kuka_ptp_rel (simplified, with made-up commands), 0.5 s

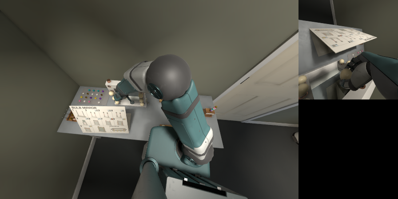R joints -62 30 114 7 -67, 329 451 289, 57 -11 -82, -38 84 -38, 30, tips 15 24 124, 22 69 125, 3 69 125. Torso joints 797. Base. Head 12 62. Camera 3 187 950, 46 10 -88, 22 -98 0

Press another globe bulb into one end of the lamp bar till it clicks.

PTP_REL {A1 -3.19, A2 5.42, A3 -4.32, A4 -19.80, A5 9.44}
GRIP(15.3)
